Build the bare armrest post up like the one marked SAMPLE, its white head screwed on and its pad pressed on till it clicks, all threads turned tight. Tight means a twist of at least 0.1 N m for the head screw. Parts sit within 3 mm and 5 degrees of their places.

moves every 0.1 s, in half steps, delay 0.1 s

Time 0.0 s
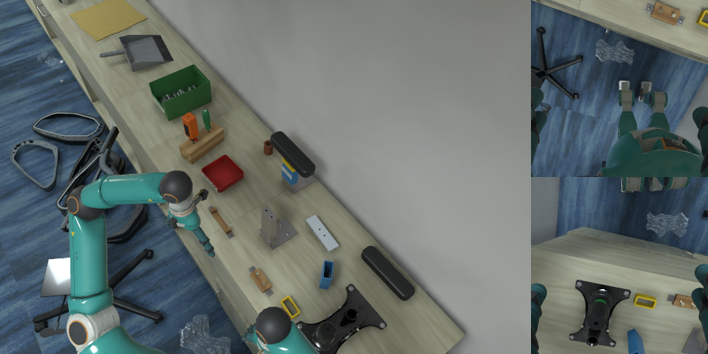C554 R508759304500600501423500563126t500425646i512574647m488574647e551729250 L454741374499600500577501437126t500575645i512426647m488426647e391718386

hold
R500494500e506506512 L498494499
R498480499e514510528 L498478499e495478494
R498462499501500498500e515504539 L498462499501500498500e496462489
R498450499e511496541 L500450497e500456490
R498450499e504482528 L498450499e503456492
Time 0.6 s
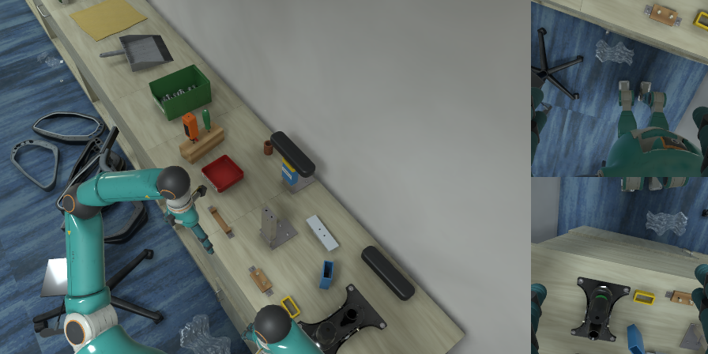C554 R508752304501600501423500563126t500425646i512574647m488574647e554730257 L454733373500600501577500437126t500575645i512426647m488426647e390712384

R500456500e498468509 L500454500e500458493
R500462500e497462498 L500462500e499460494
R502470501e498464493 L502470501e498464499
R502484504499500502500e499472492 L502486504499500502500e497472500
Re502490494 L504500505
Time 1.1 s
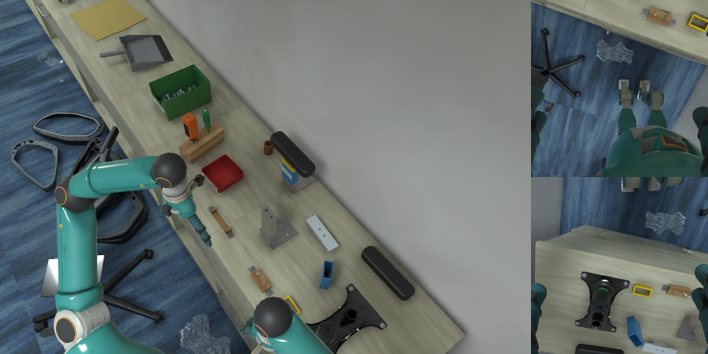C554 R508742304500600501423500563126t500425646i512574647m488574647e553721257 L454724373500600500577500437126t500575645i512426647m488426647e390701383

hold
hold
hold
hold
R500500500 B504500504
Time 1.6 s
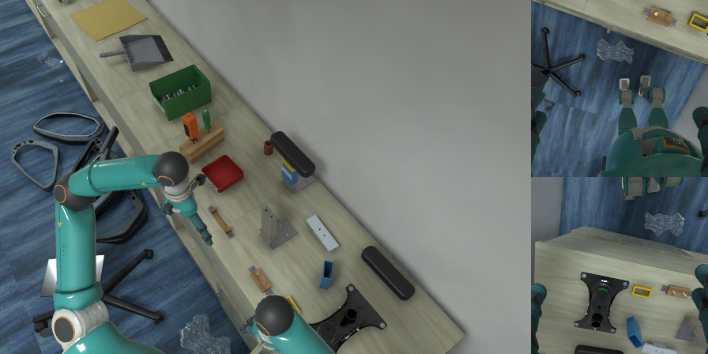C554 R508743304500600501423500563126t500425646i512574647m488574647e554721257 L454724374499600500577501437126t500575645i512426647m488426647e390701383

B516501514
B531502528
B545504540
B554505548
B558505551
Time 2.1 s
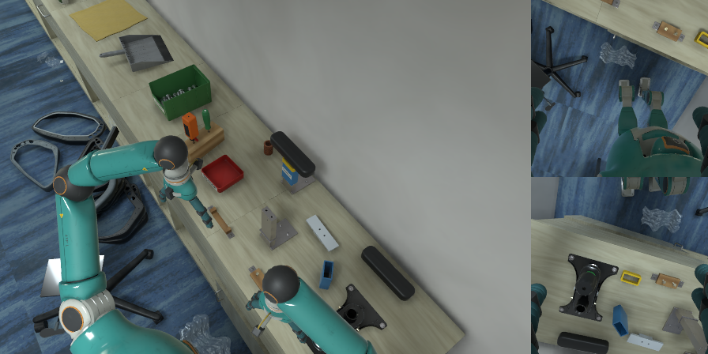C554 R514743328500600501416500554126t500425646i512574647m488574647e564721287 L452724392499600500584501446126t500575645i512426647m488426647e387701394

B555505550
B548504544
B537503534
B523501521
hold
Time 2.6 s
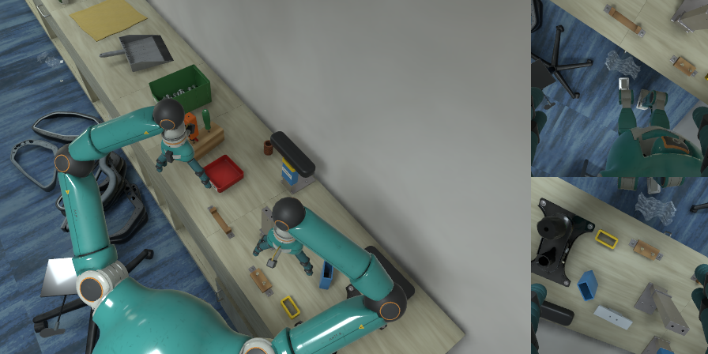C554 R517743362500600500409500542126t500425646i512574647m488574647e573721327 L447725415499600499591500458126t500575645i512426647m488426647e382701407

hold
L497496490
hold
hold
hold
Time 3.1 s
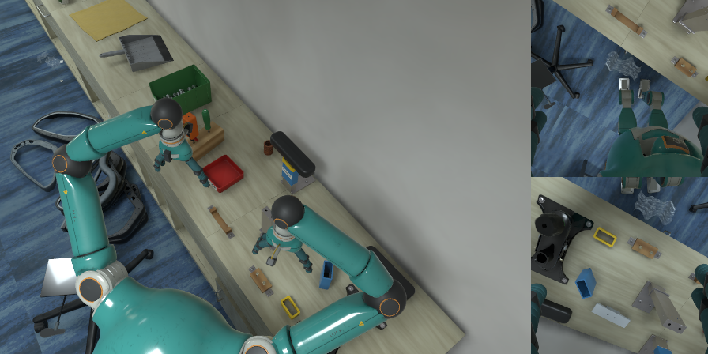C554 R517743360500600501409500542126t500425646i512574647m488574647e572721326 L447724414499600500591501458126t500575645i512426647m488426647e382701407

hold
hold
hold
hold
R518524509500496500500t500506500i500494500m500494500e511506478
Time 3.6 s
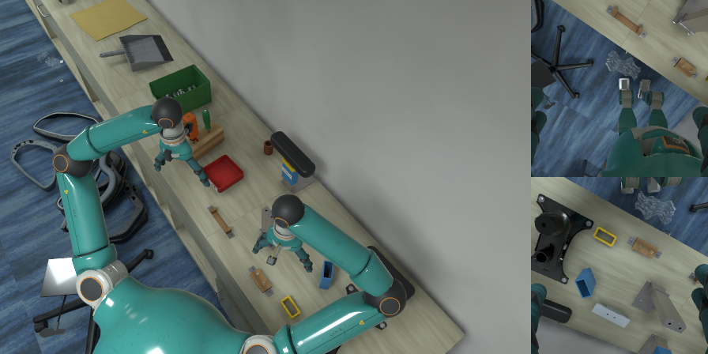C554 R517743361500600501409500542126t500425646i512574647m488574647e573721327 L447724414499600500591501458126t500575645i512426647m488426647e382701407

R538550516500494500500t500512500i500488500m500488500e520512457
R553570523500492500500e525522451
R559578528500490500500t500510499i500490499m500490499e526534459
R563582530500490500500t500507500i500489500m500489500e524538465
R563582530500490500500t500506500i500489500m500489500
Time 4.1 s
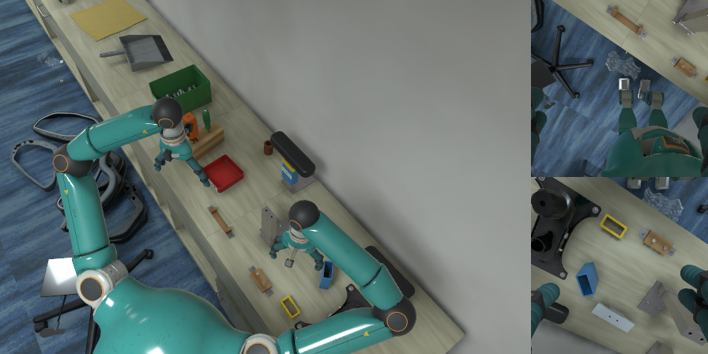C554 R530761367500600500406500535101t500440646i512558647m488558647e579728316 L447724414499600500591501458126t500575645i512426647m488426647e382701407

R561582529500488500500t500505500i500488500m500488500
R563582530500488500500t500506500i500489500m500489500
R563582530501490498500t500507500i500488500m500488500
R564582529503490500500t500508500i500489500m500489500
R561582529503490500500t500509500i500495500m500495500
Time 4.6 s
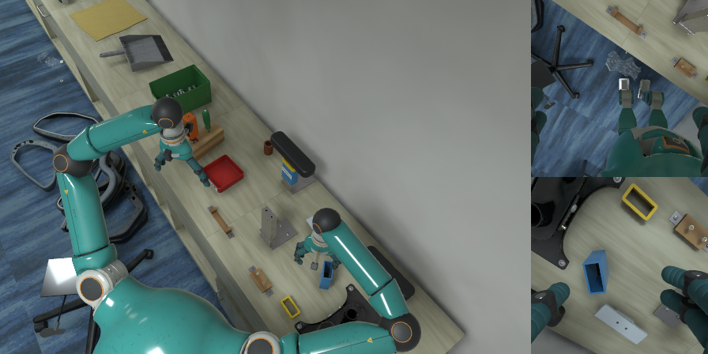C554 R547783375499600500403500525075t500449646i512541647m488541647e583738311 L447724414499600500591501458126t500575645i512426647m488426647e382701407

R559580528501490498500t500509500i500496500m500496500
R550566523500492500500t500509500
R538548519500494500500t500498500i500499500m500499500
R520526510t500507499i500491499m500491499
Rt500503500i500499500m500499500
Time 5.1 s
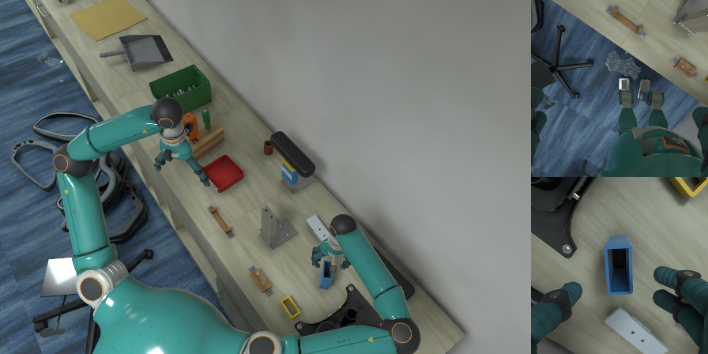C554 R559798381499600499402499519064t500456646i512537647m488537647e584744311 L447724414499600500591501458126t500575645i512426647m488426647e382701407

R500500500501500498500t500511499i500493499m500493499
Rt500502500i500503500m500503500
R500502500t500503500i500498500m500498500
R497516500t500502500i500498500m500498500
R497532500t500510498i500491499m500491499
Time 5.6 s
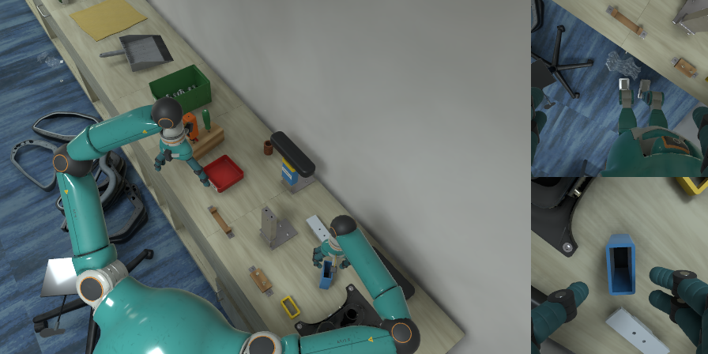C554 R559800381500600500402500519052t500464645i512533646m488533646e584744311 L447724414499600500591501458126t500575645i512426647m488426647e382701407

R497540500500502500500t500504500i500498500m500498500
R497540500t500500501i500501500m500501500
R497536500i500504501m500504501
R500530500t500498500
R500526500
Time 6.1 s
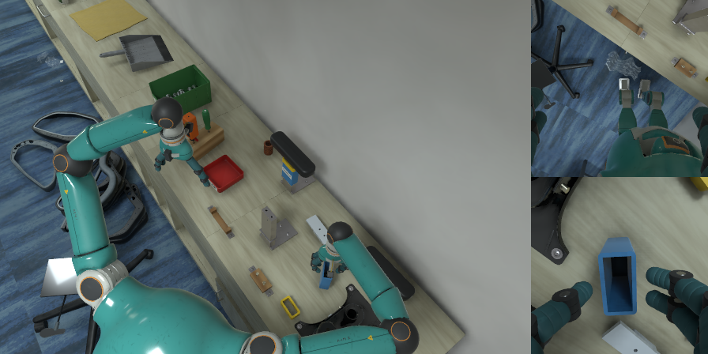C554 R558810381500600500402500520048t500467646i512532647m488532647e584747311 L447724414499600500591501458126t500575645i512426647m488426647e382701407

R500526500
R500522500
R500516500
R500508500
hold
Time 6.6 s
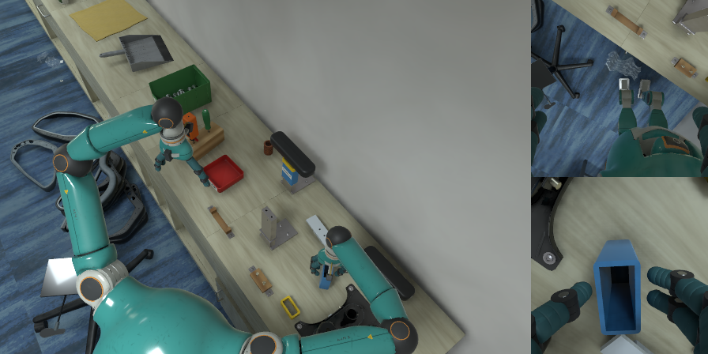C554 R558815381500600500402500520049t500467645i512532647m488532647e585749312 L447724414499600500591501458126t500575645i512426647m488426647e382701407

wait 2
Rt500508501i500491500m500491500
Rt500511501i500488500m500488500
Rt500512500i500488500m500488500
Rt500504499i500496499m500496499
Rt500515494i500489496m500489496
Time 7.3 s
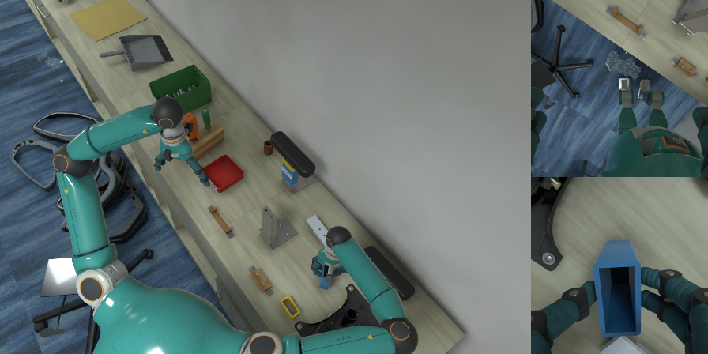C554 R558815381500600500402500520030t500476646i512523647m488523647e585749312 L447724414499600500591501458126t500575645i512426647m488426647e382701407

Rt500527488i500480492m500480492
Rt500533483i500474489m500474489
Rt500532484
R499486502
R499464502m500474490
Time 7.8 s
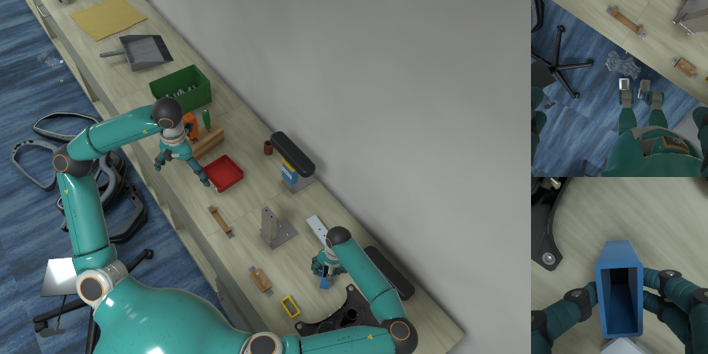C554 R558814381500600500402500520027t500478644i512522646m488522646e585749312 L447724414499600500591501458126t500575645i512426647m488426647e382701407

R492440511500494500500
R479426527500486500500e491476528
R465422546500478500500
R452428559500470500500
R446432567500466500500
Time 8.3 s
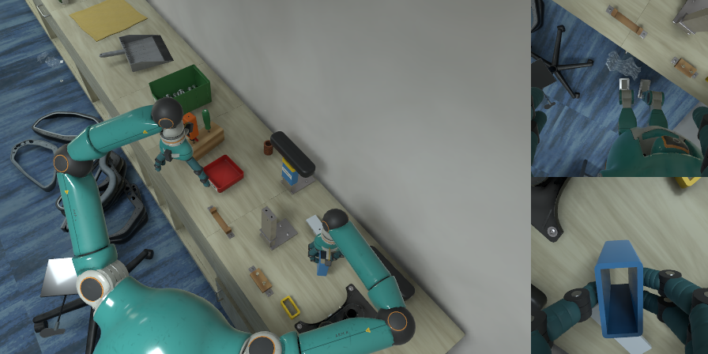C554 R551795390500600500400500504027t500478644i512522646m488522646e582744322 L447724414499600500591501458126t500575645i512426647m488426647e382701407

R445434569500464500500
R445434569500464500500
R445434569501466498500
R445434569501466498500e445466579
R445434569500466500500e437452573
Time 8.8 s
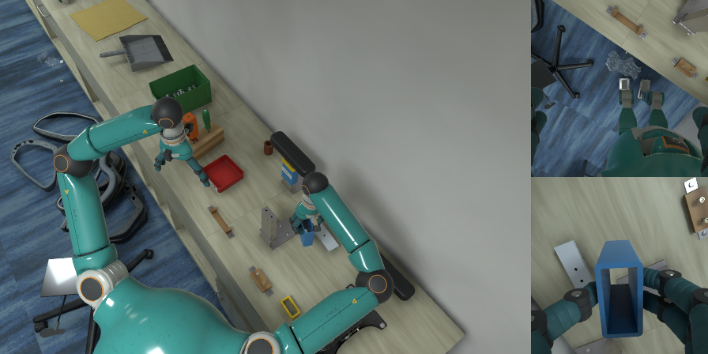C554 R536778408500600500404500472027t500478644i512522646m488522646e570739345 L447724414499600500591501458126t500575645i512426647m488426647e382701407

R445432569500466500500e430446565
R445434569501464498500e424448560
R450440562503468500500e426454551
R460452550503476500500e436462537
R474470531500484500500e456476522
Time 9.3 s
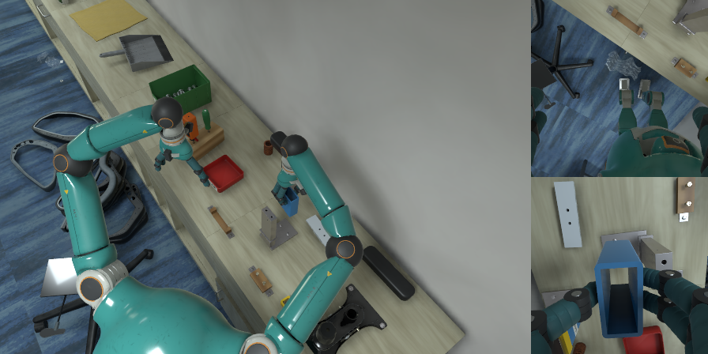C554 R523761425500600500416500445027t500478644i512522646m488522646e551726360 L447724414499600500591501458126t500575645i512426647m488426647e382701407

hold
R500498503
R503500500
hold
R488502493
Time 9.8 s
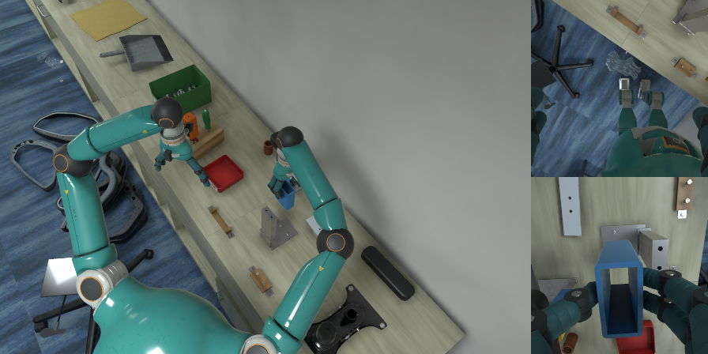C554 R521760426500600500418500442027t500478644i512522646m488522646e548725361 L447724414499600500591501458126t500575645i512426647m488426647e382701407

R470506480
R456510469
R451510465
R457510470500500503500
R472506481
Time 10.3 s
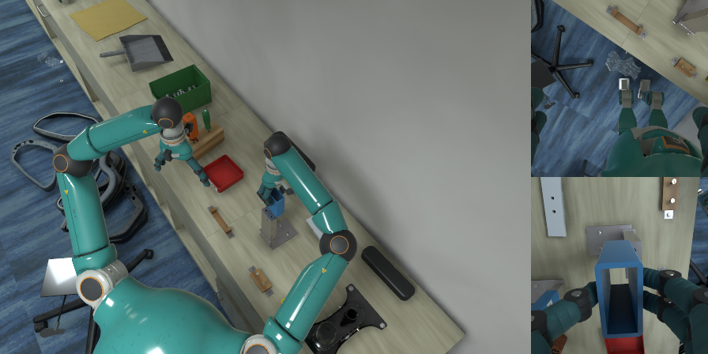C554 R511762419500600501418500442027t500478644i512522646m488522646e551725360 L447724414499600500591501458126t500575645i512426647m488426647e382701407

R484508491
R494512495
R498518499
R500520500
R500528500
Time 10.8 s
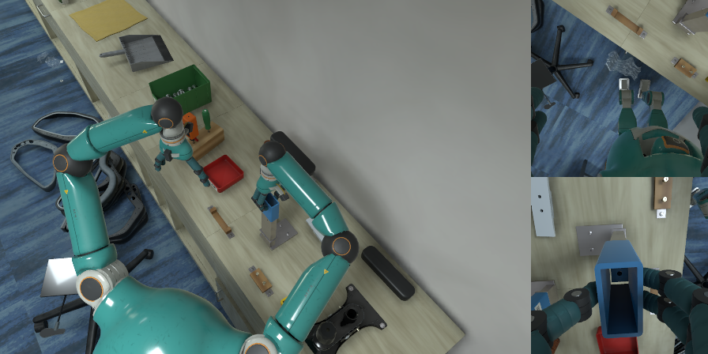C554 R509766418499600500418499443027t500478644i512522646m488522646e552727360 L447724414499600500591501458126t500575645i512426647m488426647e382701407

R500542500
R500556500
R500570500
R500576500
R499578502
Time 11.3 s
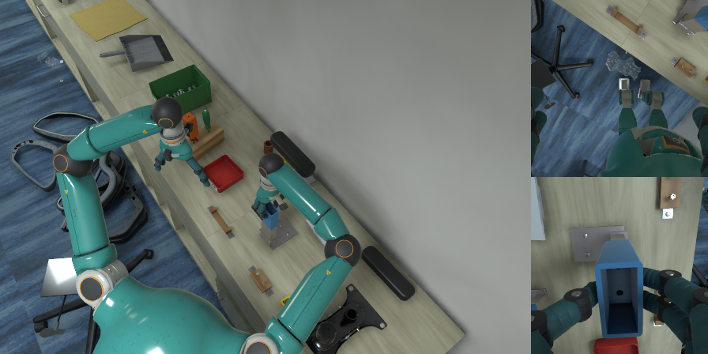C554 R509781418499600500418500443027t500478644i512522646m488522646e555735360 L447724414499600500591501458126t500575645i512426647m488426647e382701407

R497580500
R498580499500498500500
R498566499
R497542500
R497520500
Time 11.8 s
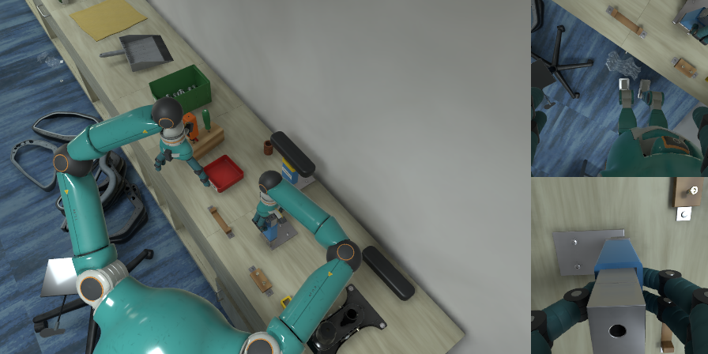C554 R509799418499600500418499442027t500478644i512522646m488522646e557745361 L447724414499600500591501458126t500575645i512426647m488426647e382701407

R498508499
hold
hold
R500500500
hold
hold
hold
R500500500
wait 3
R498502499t500523490i500482494m500482494 L519522485500494500500t500495500i500505500m500505500
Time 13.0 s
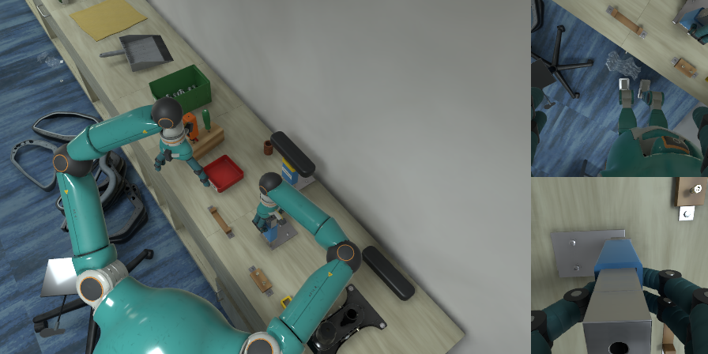C554 R509800419499600500418499442027t500478644i512522646m488522646e557745361 L447724414499600500591501458126t500575645i512426647m488426647e382701407

R498504499t500507498i500494499m500494499 L540544470500486500500t500488500i500512500m500512500
R498504499t500499500i500501500m500501500 L556562460500480500500t500488500i500512500m500512500
R498500499t500498500i500502500m500502500 L564568456500478500500t500490500i500511500m500511500
R498484499t500498500i500504500m500504500 L566572453498476499500t500493500i500511500m500511500
R500464500t500497500i500505500m500505500 L568574451498476499500t500494500i500511500m500511500
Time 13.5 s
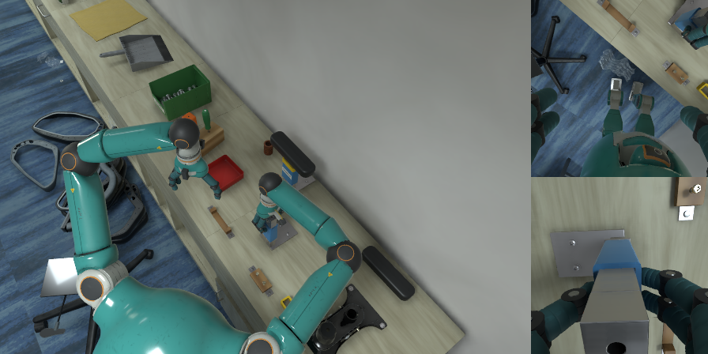C554 R509800418499600500418499442032t500475645i512523646m488523646e557745361 L459738405499600500596501473105t500562646i512440647m488440647e390701409

R499444502t500494500i500506500m500506500 L566574450498476499500t500494500i500511500m500511500e556508512
R499434502t500494500m500505500 L568572451500476497500t500494500i500511500m500511500e565518517
R500432500 L566572453500478497500t500493500i500511500m500511500e568524517
R503434500 L566574453498478499500t500492500i500511500m500511500
R508432499 L568572451498476499500t500492500i500511500m500511500
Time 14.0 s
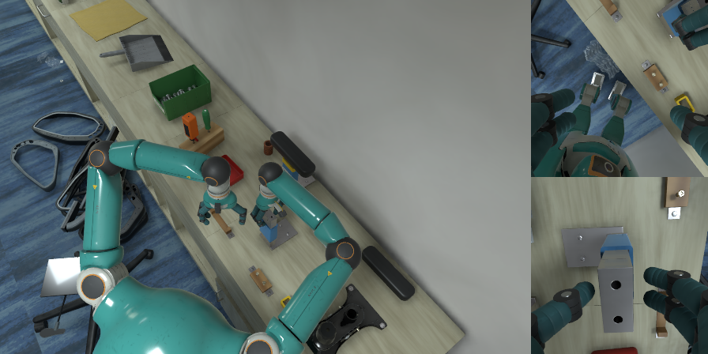C554 R509784418499600500419499442044t500468645i512530646m488530646e555737361 L477758392499600500600501494079t500552646i512456647m488456647e408705412

R516438495i500501500 L566572450501476498500t500491500i500505500m500505500
R540462488 L566574450501476498500t500491500i500505500m500505500
R563490483e535492464 L566574453498476499500t500491500
R577510478 L568574454498478499500t500501500i500501500m500501500
R577516475 L568572451500478500500t500492499i500508499m500508499
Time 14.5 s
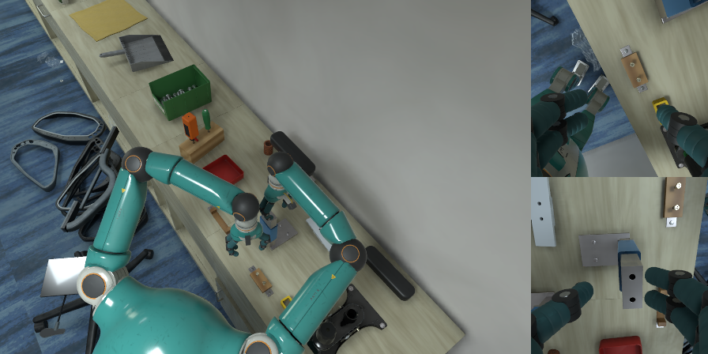C554 R519774415499600500419500442045t500468645i512530646m488530646e561734354 L495778379499600499599501517058t500540646i512465647m488465647e430709408

R577520475 L566572450501476498500t500497500i500501500m500501500e581520463
R577520475 L565572451500476497500t500490499i500506499m500506499e579524459
R577522475 L565572451500476497500t500499500i500497500m500497500
R575522477 L566574453498476499500
R578520477 L566574453500478500500
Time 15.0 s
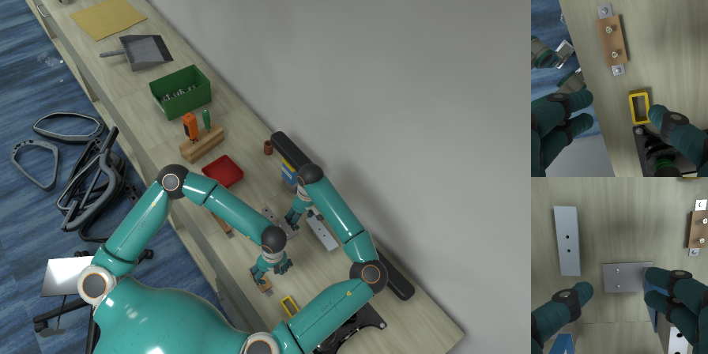C554 R540779409499600501419499442045t500468645i512530646m488530646e572738341 L513797366500600500592501538048t500534645i512468646m488468646e452718397

R575520477 L564570453501478498500
R563516480e519504465 L553558460501480498500
R547512485e513500473 L540544470500486497500
R523506493 L521524486500492497500
R507504498 L506508495
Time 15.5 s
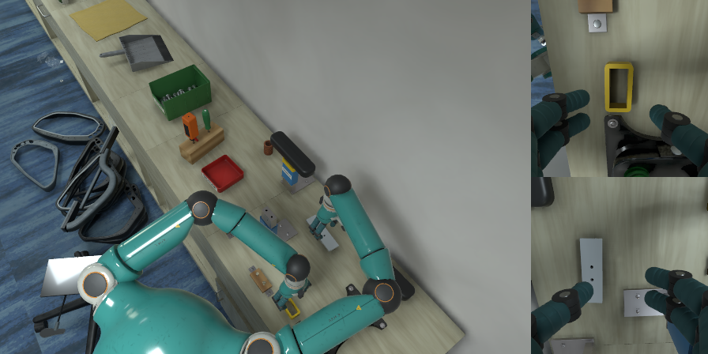C554 R556784404499600501418499442045t500468645i512530646m488530646e577740333 L527813356500600500585500553053t500536646i512466646m488466646e465728386

hold
hold
L496518502
L493540502
L492554501
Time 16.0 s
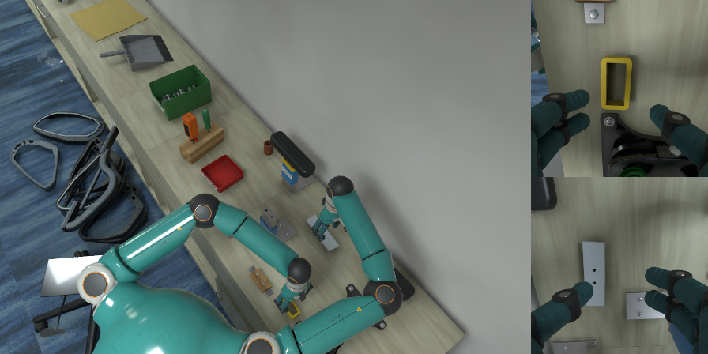C554 R556784404499600500419500442045t500468645i512530646m488530646e577740333 L527816356500600500584500554053t500536646i512466646m488466646e465730387

L492556501499498502500
L494548501
L497538500500500500500
L500526500
L500520500
